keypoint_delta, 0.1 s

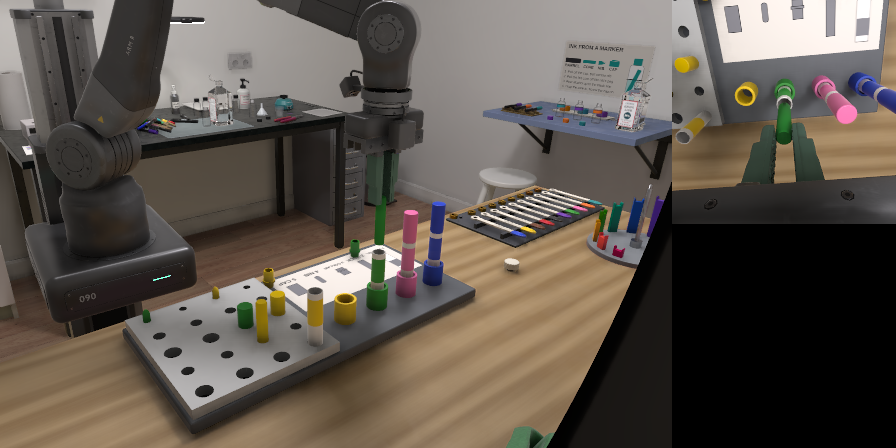R 70 256 729, 0 100 0, 78 0 62, 14. Camera 464, 0 39 92, 100 -1 0

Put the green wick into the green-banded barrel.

R500504500504501503497501497
